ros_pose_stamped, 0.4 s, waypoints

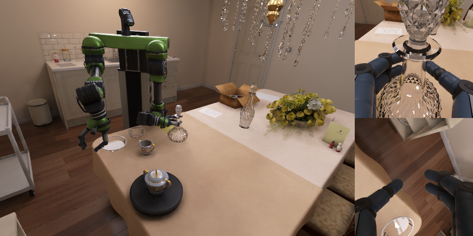R 737 71 243, 20 -36 -91, 24 -88 40, 32, tips 0 -25 146, 12 24 146, -12 24 147. L 263 403 163, -70 69 -20, 70 71 0, 30, tips 0 25 144, 12 -21 146, -12 -23 146. Camera 1352 495 735, -89 -8 -45, -11 99 5
right_pose: {position: {x: 0.7373, y: 0.0711, z: 0.2431}, orientation: {x: 0.967, y: 0.140, z: 0.073, w: 0.198}}
right_gripper: {position: 0.0325}
right_thumb: {thumb_x: 0.0000, thumb_y: -0.0253, thumb_z: 0.1456}
right_index: {index_x: 0.0115, index_y: 0.0240, index_z: 0.1464}
right_middle: {middle_x: -0.0115, middle_y: 0.0245, middle_z: 0.1467}
left_pose: {position: {x: 0.2631, y: 0.4030, z: 0.1631}, orientation: {x: -0.293, y: -0.719, z: -0.239, w: 0.584}}
left_gripper: {position: 0.0296}
left_thumb: {thumb_x: 0.0000, thumb_y: 0.0246, thumb_z: 0.1443}
left_index: {index_x: 0.0115, index_y: -0.0215, index_z: 0.1462}
left_middle: {middle_x: -0.0115, middle_y: -0.0227, middle_z: 0.1463}

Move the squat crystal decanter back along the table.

right_pose: {position: {x: 0.7369, y: 0.0709, z: 0.2434}, orientation: {x: 0.967, y: 0.140, z: 0.073, w: 0.198}}
right_gripper: {position: 0.0326}
right_thumb: {thumb_x: 0.0000, thumb_y: -0.0248, thumb_z: 0.1457}
right_index: {index_x: 0.0115, index_y: 0.0233, index_z: 0.1465}
right_middle: {middle_x: -0.0115, middle_y: 0.0247, middle_z: 0.1470}
left_pose: {position: {x: 0.2771, y: 0.3893, z: 0.1604}, orientation: {x: -0.303, y: -0.714, z: -0.246, w: 0.581}}
left_gripper: {position: 0.0147}
left_thumb: {thumb_x: 0.0000, thumb_y: 0.0026, thumb_z: 0.1363}
left_index: {index_x: 0.0115, index_y: -0.0026, index_z: 0.1393}
left_middle: {middle_x: -0.0115, middle_y: -0.0027, middle_z: 0.1393}
